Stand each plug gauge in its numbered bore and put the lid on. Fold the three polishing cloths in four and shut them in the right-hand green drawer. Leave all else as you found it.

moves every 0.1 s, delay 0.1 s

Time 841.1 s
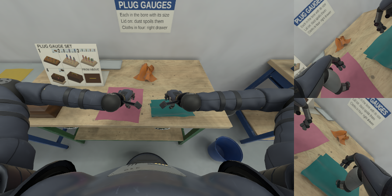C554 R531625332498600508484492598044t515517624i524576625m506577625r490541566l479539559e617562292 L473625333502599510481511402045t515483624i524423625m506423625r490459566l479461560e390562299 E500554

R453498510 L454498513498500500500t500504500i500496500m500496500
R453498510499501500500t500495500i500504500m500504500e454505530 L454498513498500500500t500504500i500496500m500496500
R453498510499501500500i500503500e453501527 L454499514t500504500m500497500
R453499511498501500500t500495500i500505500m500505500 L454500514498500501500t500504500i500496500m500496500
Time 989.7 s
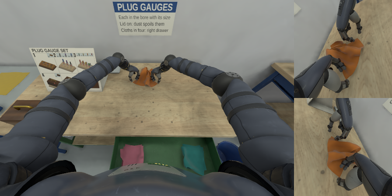C555 R518638390509599491432512572031t515524624i524570626m506570625r490540566l479539560e576569315 L474638395491599491426487434031t515476624i523430625m506430625r490460566l479461560e425576314 E500554

R501507500 L500507500
L500503500
hold
hold
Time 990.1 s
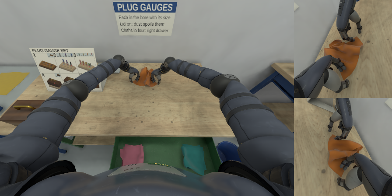C554 R518641391509599491432512572031t515524624i524570626m506570625r490540566l479539560e575571315 L474641395491599492426488434031t515476624i523430625m506430625r490460566l479461560e427577314 E500554

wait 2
R500502500 L499502500
R500505500 L499504500
R500507500 L499506500
R500506500 L498506500
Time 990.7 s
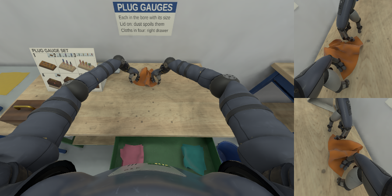C554 R518642391509599491432512572031t515524624i524570626m506570625r490540566l479539560e575572315 L474642395491599492426488434031t515476624i523430625m506430625r490460566l479461560e427578314 E500554

R500506500 L498506500
R500505499 L499505500
R500504499 L500503500
Ri500501500 Li501500500
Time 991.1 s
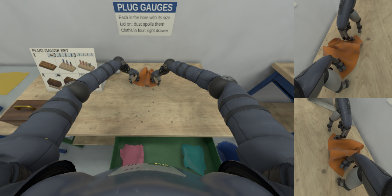C554 R518644391508599492432512572030t515524624i524569626m506570625r490540566l479539560e574573315 L474644395491599492426488434031t515476624i523430625m506430625r490460566l479461560e428579314 E500554

hold
hold
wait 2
R501503499499501499500i501502500m500501500 L499503499499499500500i500499501m500500501
R502503499499503499500 L498503498499497500500
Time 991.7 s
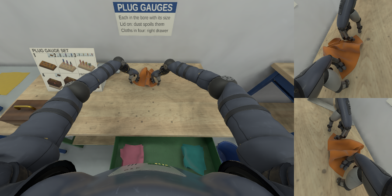C554 R518644391508599492432511572030t515524624i523569625m506569625r490540566l479539560e574573315 L474644395491599492426488434031t515476624i524431625m506430625r490460566l479461560e428579314 E500554

R504503498499505500500 L496503496500494501500
R506503496500507500500 L494503494500491501500i500499500
R509503495500509499500 L492503492499488501500
R510503495499511499500e512493498 L491504491499486500500
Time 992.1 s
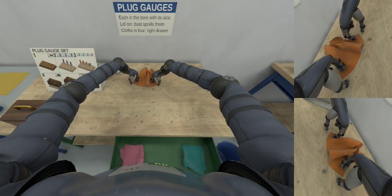C554 R519644391507599491437511577032t515524624i524571625m506570625r490540566l479539560e576572315 L473644394492599492431488428031t515476624i524430626m506430626r490460566l479461560e424579313 E500554

R510503495499512499500 L491503491500486500500
R510503494499512499500i499500501 L491503490499486501500e482497495
R508503493500512500500 L493503490499486501500
R507503492500510500500i499499500 L494503489499487501500
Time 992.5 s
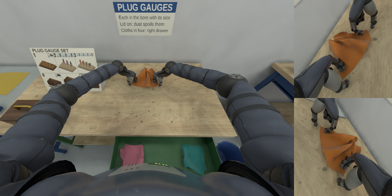C554 R523644388506599490450512586032t515524624i524571625m506570625r490540566l479539560e581570314 L470644390494599490447488416031t515476624i524429626m506430626r490460566l479461560e415579310 E500554

R506503486499507499500 L495503484499491501500
R506503480499505499500 L496503478499495501500i500501500m500499500
R504503476499503499500 L497503474499497500500
R503503474499502499500 L498503472499497500500
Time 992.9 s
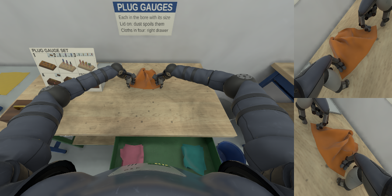C554 R525644383505599490461511591031t515524624i523570625m506570625r490540566l479539560e587568312 L468643384495599489459488410031t515476624i524429626m506430626r490460566l479461560e408578307 E500554

R502503474499502499500i500499500e514497494 L499503472499497501500
R502503474499502500500e514496494 L499503473499497501500
R501503474499502500500 L499503474499498500500
R502503474499502499500 L499503473499498500500m500500499
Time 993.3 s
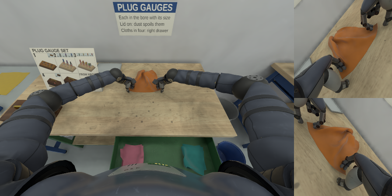C554 R525644373504599490463511592031t515524624i523570625m506570625r490540566l479539560e594567309 L467644373495599489463488408031t515476624i524430626m506429625r490460566l479461560e401579303 E500554

R501503474499502499500 L499503473499497500500e488500491
R502503474499502500500i501500501 L499502473499497501500
R502503474499503500500 L499502473499497501500
R502503474m500499500 L499502473499497500500m500500501
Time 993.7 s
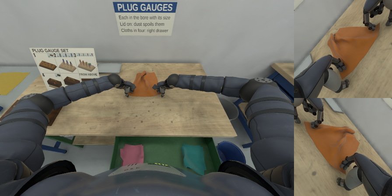C554 R526644362504599490466511593031t515524624i523570625m506570625r490540566l479539560e599568306 L467644362496599489466489407031t515476624i524430625m506430624r490460566l479461560e396580298 E500554

R501503474498502499500 L500502474499498500500
R501503475498502499500 L499502476499498501500
R502504481 L499502481499498501500
R502504487499501500500i500500499e503499498 L499502487i500500499
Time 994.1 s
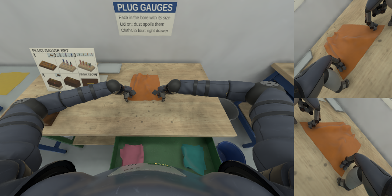C554 R526644352504599489469511595031t515524624i524570626m506569625r490540566l479539560e603569303 L467644352496599489469489405031t515476624i524430626m506430625r490460566l479461560e391581294 E500554

R501504493m500501500 L500502494499499500500
L500502498m500501500
hold
Li500500501
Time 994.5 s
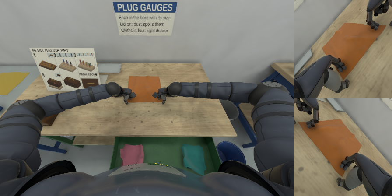C554 R526644349503599489470511595031t515524624i524570625m506570625r490540566l479539560e604569302 L467644348497599489471488405031t515476624i524430625m506430625r490460566l479461560e390581293 E500554

hold
Rm500501501 Lm500499500
Ri500500501
R501503500 L500502501 B499500500
R501503502 L500502503 B497500500
R501503504 L500502505i500499500 B495500500
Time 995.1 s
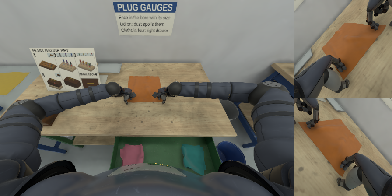C554 R526644349503599489470511595031t515524624i524569625m506570625r490540566l479539560e604568303 L467644349497599489471488405030t515476624i524431625m506430625r490460566l479461560e390581293 E500554

R501503505 L500502506 B493500500
R501503507 L499502508 B491500500
R501503509m501501500 L499502510 B490500500
R501503511i499500500 L500502512m500500501 B488500500
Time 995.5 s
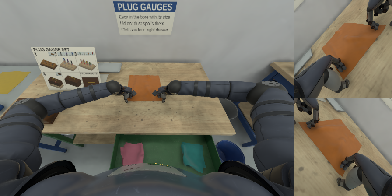C554 R526644352503599489470511595031t515524624i524570626m506570626r490540566l479539560e603568304 L467644352497599488471488405031t515476624i524430625m506430625r490460566l479461560e391581294 E500554

R501504513 L500502513e506496507 B487500500
R501503514 L500502514 B486500500
R501503514 L499502515i500498501 B485500500
R501503516i500501500 L499502516m500499500 B484500500
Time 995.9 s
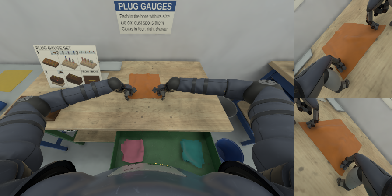C554 R526644358503599489470512595031t515524624i523569626m507570625r490540566l479539560e601568305 L467644358497599488471488405030t515476624i524430625m506431625r490460566l479461560e394580297 E500554

R501503516m499500500 L500502516 B484500500
R501503516 L500502517 B484500500
R501503516 L499503517 B484500500
R501503516i501501500 L500502516 B484500500
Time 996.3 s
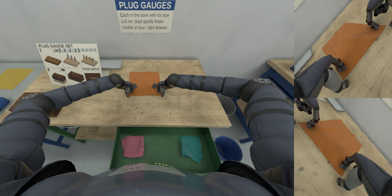C554 R526644365503599489470512595031t515524624i523570625m506570625r490540566l479539560e598568307 L467644364497599488471488405031t515476624i523430626m506430625r490460566l479461560e397580300 E500554

R501503515 L500502515 B484500500
R501503514 L499503515 B485500500
R501503512 L499503513 B487500500
R501503511m500500501 L500503512i501499500 B489500500
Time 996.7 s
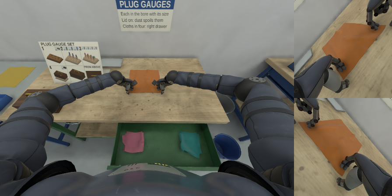C554 R526644371503599489470512595031t515524624i524571625m506570625r490540566l479539560e595569309 L467644371497599489471488405031t515476624i523430626m506430625r490460566l479461560e400580302 E500554

R500503510e494497504 L500503511 B490500500
R500503509 L500503509 B491500500
R501503506 L500502506 B493500500
R501503504 L500502504i500499500 B496500500
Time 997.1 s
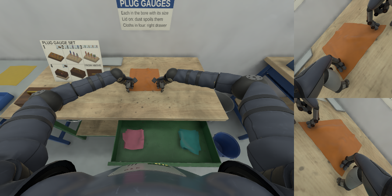C554 R526644375504599489470512595031t515524624i524570625m506569626r490540566l479539560e592567310 L467644375497599489471488405031t515476624i524430625m506430625r490460566l479461560e403580304 E500554

Ri500499500 B498500499
Rm501501500 L500502502
L500502501
hold
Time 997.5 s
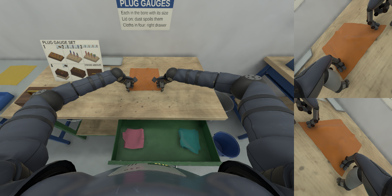C554 R526644376503599489470512595031t515524624i524570625m506569625r490540566l479539560e592568310 L467644376497599488471488405031t515476624i524430625m506430625r490460566l479461560e403580304 E500554

hold
R501500498500500500500m500502500 L500500498
R501500494i499500501 L499500494
R501501488 L499501488
R501501482m499500500 L500501482
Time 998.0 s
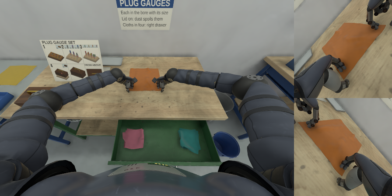C555 R526644374503599489470511595032t515524624i524570626m507571625r490540566l479539560e592567309 L467643374496599488471488405032t515476624i524429625m506430625r490460566l479461560e402580303 E500554

R501501476i500499500m499499500 L500501477
R500501472i501499499 L500501473i500501500
R500501470m500499500 L500501471
R500501470e513499492 L500501470
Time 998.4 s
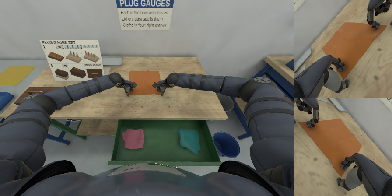C554 R526644364503599489470511595031t515524624i524569626m506570625r490540566l479539560e597568307 L467644364497599489471488405032t515476624i524429625m506430625r490460566l479461560e397581299 E500554

R500501470e511499493 L500501470i500501500
R501501469i500501500e510500493 L500501469
R500501469 L500500469
R500501469 L500500469
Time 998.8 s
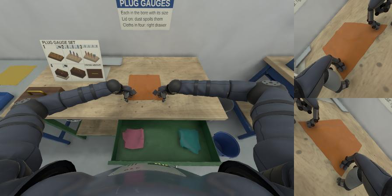C554 R526644351503599490470511595031t515524624i524570625m506570625r490540566l479539560e603568303 L467644351497599489471488405031t515476624i524430625m506430625r490460566l479461560e392582294 E500554

R501501469 L500501470e490500490
R501501469 L501501471e491499491
R500501471 L501500471
R500501472 L500500472
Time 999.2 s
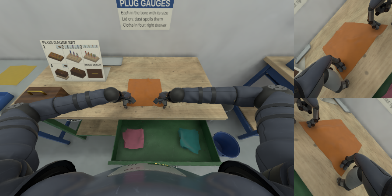C554 R527644338503599490470511595031t515524624i524570625m506570625r490540566l479539560e607570299 L467644338497599489471488405031t515476624i524430625m506430625r490460566l479461560e388582290 E500554

R500501473i499500500 L500501474
R500501475m501500500 L500501476500500500500
R500501478501500500500 L500501478501500499500
R501502480503500501500i500499500e505504494 L500501481503500499500i499501500
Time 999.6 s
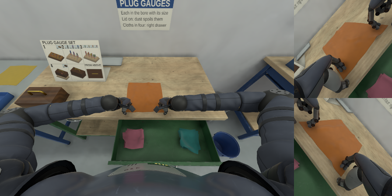C554 R526644327503599490470511595031t515524624i523570625m507570625r490540566l479539560e610572296 L467644327497599489471489405031t515476624i524430625m506430625r490460566l479461560e385583285 E500554

R501503483506500502500 L500502484507500498500
R501503486510500503500 L500503486510500497500
R501504488513500504500m499500501 L499503487512500496500
R501505489514500505500 L499504489514500496500i501500500
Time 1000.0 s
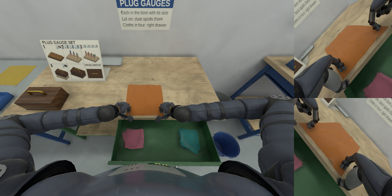C554 R527644321500600502470498595031t515524624i523570625m507570625r490540566l479539560e612575292 L467644321500600501471501404031t515476624i523431625m506430625r490460566l479461560e381585279 E500554

R501505490515500505500i501500501 L499505491516500496500m500501500e493508480
R501506491516500505500i501500500 L500505492517500495500
R501506493517500505500 L499505492517500495500
R501506493517500505500e503517484 L499505493517500495500
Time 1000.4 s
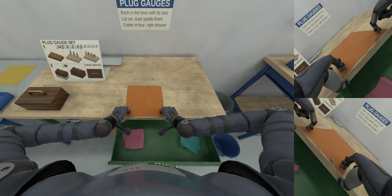C554 R527646318492597524471474592031t515524624i524570626m506571626r490540566l479539560e616582285 L467646318507597524472525407031t515476624i524430625m506430625r490460566l479461560e378589271 E500554

R501507494517500505500m500499499 L500505494517500495500
R501507495517500505500m500498499 L500506495517500495500
R501506496517500505500 L499506496517500495500
R500506496517500505500 L500506496517500495500
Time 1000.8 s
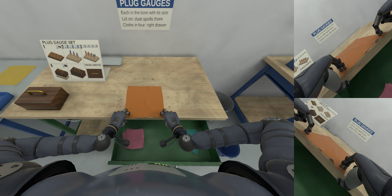C554 R527647316486587547474450583031t515524624i524570625m506571625r490540566l479539560e617589278 L467647316514587547475549416031t515476624i524430625m506430625r490460566l479461560e377593262 E500554

R500506496517500505500 L500506496517500495500
R500506497516499506500e493514494 L500505497517500495500e506510493
R500506498516499505500e492512497 L500505498516500495500
R500505499515500504500i499500500m501499499 L500505499514500495500
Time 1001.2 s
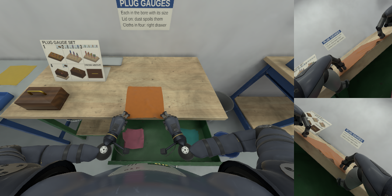C554 R527649315479571567479430568031t515524624i524570625m506570625r490540566l479539560e615596274 L467649316520572567479570431031t515476624i524430625m506430625r490460566l479461560e379598256 E500554

R500504500512500504500 L500504499512500496500
R499503500509500503500 L500503500510500498500
R500502500505500502500m500499500 L500502500506500499500
R500501500
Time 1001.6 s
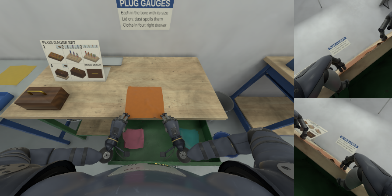C554 R526650315475558577482419556031t515524624i523570625m507570625r490540566l479539560e612601272 L467650316523559578483581444031t515476624i524430625m506430625r490460566l479461560e382602255 E500554

L500500500
hold
hold
R500500498i501500500 L500500499
R500500496 L500500497
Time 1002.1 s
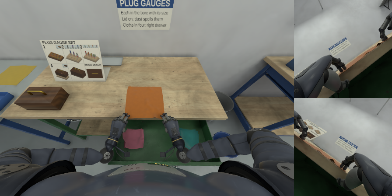C554 R526650315475558578483418555031t515524624i523570625m507570625r490540566l479539560e611601272 L467650316523558578483581444031t515476624i524430625m506430625r490460566l479461560e382603255 E500554

R500500495m499499500 L500500495
R500500496t500502500i500497500m499497500 L500499495t500498500i500503500m500502500
R500499497t501505499i499498500m500498500 Lt500496499m500502499r500500499l500500499
Rt500503500i499497500m500497500 L500498499t500498500i500503500m500503500
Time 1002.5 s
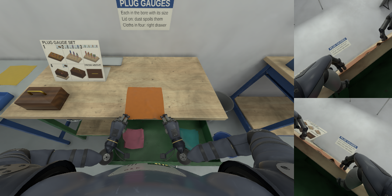C554 R526650314475558578483418555030t515525624i524569625m506569625r490540566l479539560e611601271 L467649314523558578483581444029t515475624i524431625m506431625r490460566l479461560e382603254 E500554

R500498500t500504499m500498499 L501498500t500497501i500503500m500504500
R500498502t501510498i499494499m500494498r500500497l500501498 L501498501t500498501i500505500m500504501
R500498502t500503500i500495500m500495500r500499500l501500500 L501498502t500497500m500505500
R499497502t500501501r500500501 L500497502t500495500i500506500m500505500
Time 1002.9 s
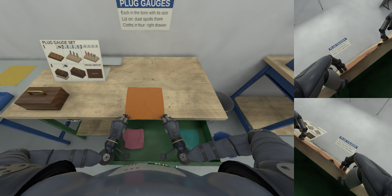C554 R526649314475558578483418555018t516532623i523565625m506565624r490540565l478539559e612601271 L468649314523558578483581444022t515472625i524436626m506435626r490460566l478461559e382603254 E500554

R499497502t499499501i501496500m500497501l500500501 L500497502t500495500m500505500
R499497502t500502501i500495500m500496500 L500497502i500505500m500505500
R500497501t500504500i500495500m500495500 L501497502t500495500m500504500
R500497501t500504500i500496500m500495500 L501497502t500496499i499503499m500502499
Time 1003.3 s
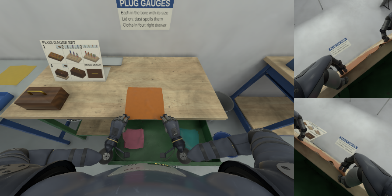C554 R526648314475558578483419555013t515532624i524560625m506561625r490540566l478539560e612601272 L468647315523558578483581444011t516467625i524441626m506441626r490460566l478461559e381602254 E500554

R500498502t500505500i500495500m500495500 Lt501487496i498507498m500506497r500500498l501500499
R500498502t500504500i500495500m500495500 L500498501t499496500i500505500m500505500r500500501l501500500
R500498501t500504500i500495500m500495500 Lr500500501
Rt500505500i500494500m500495500 L500499501t499499501i501504500m500503501l500500501
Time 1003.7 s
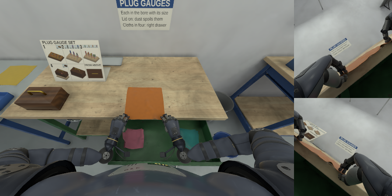C554 R526647315475558578483418555003t515537625i524555626m506555625r490540566l478539560e612600272 L468646315523558578483581444000t516461624i524446626m506445625r490460565l479461559e381602255 E500554

R500500501t500505500i500494500m500494500 Lt500496500i500506499m500505500
R500500501t500507499i499492498m500494499 Lt500494500m500506500
Rt500509499i499495499m500493499 Lt500493500i499506499m500507499
Rt500510497i498493498m499495497r500500499 Lt500491497i498504499m499506497
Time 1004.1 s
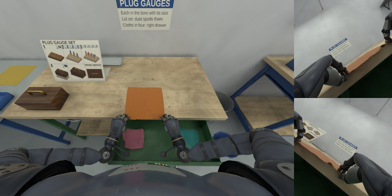C554 R526646315475558578483418555000t515538626i525553627m507552627r490540566l478539560e612600272 L468646316523558578483581444000t515462626i525449626m507447627r490460566l479461560e381602255 E500554

Rt502522491i496487495m498489494r500500497l501500498 Lt502478491i496510496m498512493r500500498l500500498
Rt502524490i496486494m498488493 Lt503468485i495516493m497517490r500500497l501500497
R500502500t501517494i497489496m500491496r500500497l501500497 Lt504466484i495517493m498518490
Rt500511497i497492497m501494497r500500497 Lr500500497l501499497
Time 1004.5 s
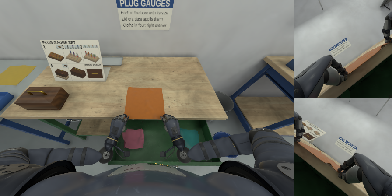C554 R526646315475557578483418555000t516541625i525551626m505551626r490540564l479539558e612600272 L468646316523558578483581444000t514459625i519450626m507449626r490460564l479461557e381602255 E500554

Rr500501498 Li500517492r500500497
Ri497493498m499493497l500500499 Li497515493l500500498
Rt501512496 Lr500500497l500500498
Rt501510497m499493497 Ll500500498
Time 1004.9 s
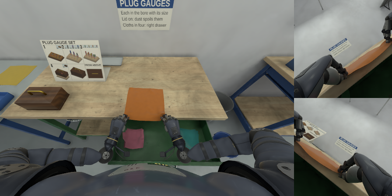C554 R526646315475558578483418555000t515540625i525551626m506552627r490541562l479540556e612600272 L468646316523558578483581445000t514457624i522451625m507449627r490460561l479460555e381602255 E500554

Rt501512496 Lr500499497l500499498
Rt501513495i498493497m499492496 Ll500499498
Rt501515495i498492497 Lr500499498l500499498
Rt501516495i497492497m500491496 L500501501r500499498
R500499501499500499500t502517494i497492497r500500499l500501499 L500498501498500500500l500499499
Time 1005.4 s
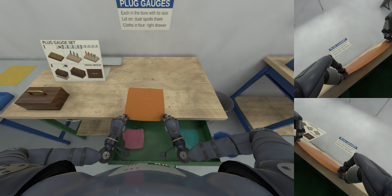C554 R526646315475558578483418555000t515539625i525549625m506551626r490541562l479540556e612600272 L468646316523558578483582445000t514457624i522451625m507449626r490459558l478459552e381602255 E500554

R500495502497500499500t502518493m499490495 L500495502497500500500r499499499
R500492504496500500500t502520493i497491497 L500492504496500500500r499498499
R500490505496500501500t502519493r499500499 L500490505496500500500t505472486i497515493
R500488508494500500500t502516495i497494498m500493497l500500499e505489506 L500488507494500500500t504474488i498513494m498514492
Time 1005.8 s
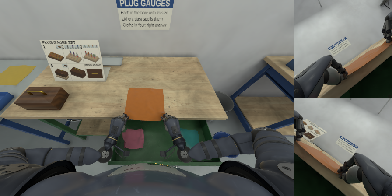C554 R526644316475561576482420558000t514539625i525549625m506550626r490541561l479540555e614598272 L468644316523561576483579441000t514457624i522451625m507449626r490458556l478458551e380600255 E500554

R500486511493500500500t502512496i498495498m501495497l501500500e506486508 L500486509493500499500t503482492i499510496m498511494
R500486510492500500500t502513496i498494498m500494497 L500486510492500499500t502486494i497507497m499509495
R500487509492500500500t502515496 L500487509492500500500t502486495
R500489506494500500500t502516495i497494498m499493497r500501499l500500499 L500489507494500500500
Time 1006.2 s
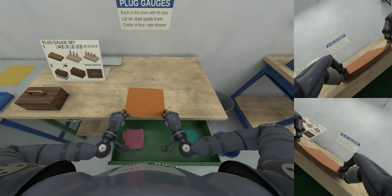C555 R526639319475568569483427566000t514539625i525549625m506550626r490541560l479540555e616593274 L468639319524568569484573434000t514457624i526452625m504450626r490457556l478458551e378596256 E500554

R500492503496500500500t502517494i497493497m500492496r500501498l500501498 L500492504496501500500
R500496502t502518494i497492497
Rt502518493r500501498l500501498 L500499501t502486495
Ri497492497r500501498
